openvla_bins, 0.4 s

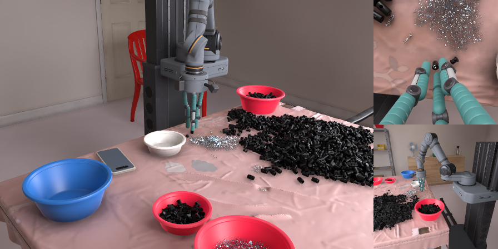R 20 3 1342, -2 93 37, 7 37 -93, 19. Base. Camera 1259, 2 -93 -38

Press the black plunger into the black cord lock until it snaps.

115 132 104 101 128 126 37 128 128 128
